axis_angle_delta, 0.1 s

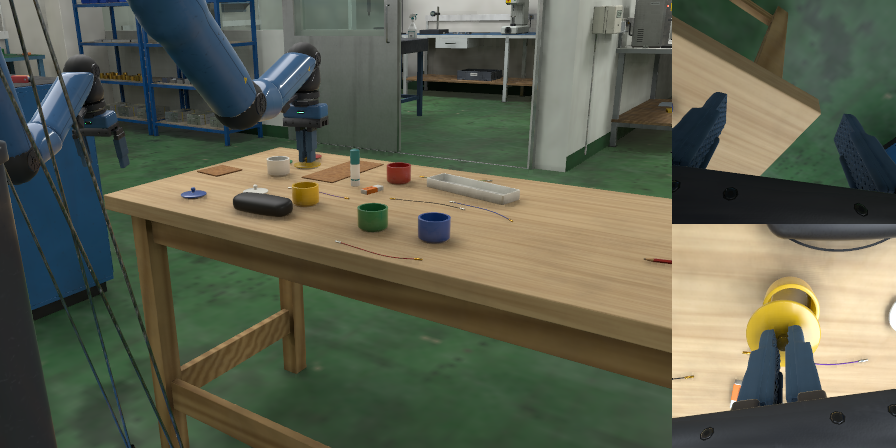R 650 -129 117, 0 0 -100, -11 99 0, 10. L 463 336 106, 18 4 -98, -23 97 0, 94. Base. Camera -650 -924 451, 83 46 -31, 48 -88 -3

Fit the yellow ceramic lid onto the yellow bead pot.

right position: 0.0 0.9 -0.1; rotation: 0.47 -0.38 0.79 0.4; gripper: 0.0
left position: 0.0 0.0 0.0
